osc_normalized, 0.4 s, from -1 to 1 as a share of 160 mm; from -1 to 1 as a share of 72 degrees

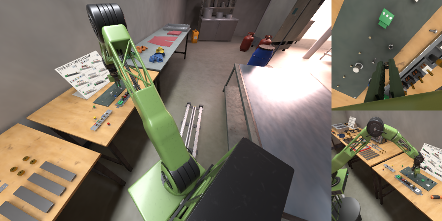R 943 -121 49, 1 0 -100, -13 -99 0, 11. Base. Camera -2 141 676, 50 -46 -74, -68 -74 0

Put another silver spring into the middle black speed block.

[-0.474, -0.187, 0.023, -0.001, -0.001, -0.138, 0.85, 0.000, 0.000, 0.000]
